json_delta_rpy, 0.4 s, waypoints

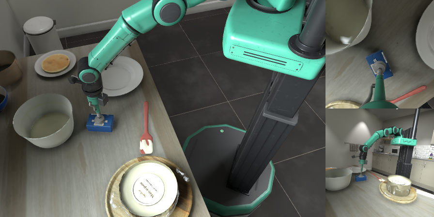R 531 331 37, 5 3 -100, 1 -100 -3, 0. Camera 54 778 870, 26 -57 -78, -91 -40 -1

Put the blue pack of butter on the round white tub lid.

{"arm": {"position": {"x": -2.6, "y": -1.2, "z": 3.6}, "rotation": {"roll": 0.1, "pitch": -0.2, "yaw": 0.0}}}
